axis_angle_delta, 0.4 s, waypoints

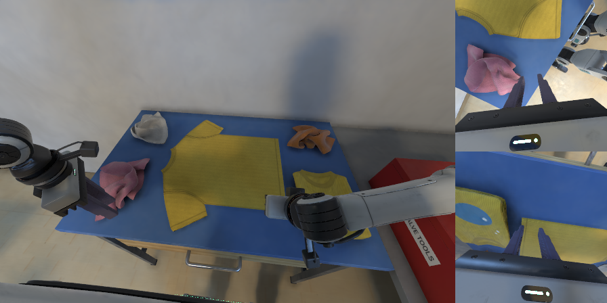R 394 -126 819, 50 0 -87, 0 100 0, 39. L 310 341 871, 5 -10 -99, -78 -62 2, 35. Base. Head 6 49. Camera 148 8 1317, 66 7 -75, 10 -99 0

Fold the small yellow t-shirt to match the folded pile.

right position: 0.0 0.0 0.0
left position: 0.4 -14.6 -1.7; rotation: -0.09 0.08 -0.99 26.8
base: 0.0 0.0 0.0
head: -0.1 0.0
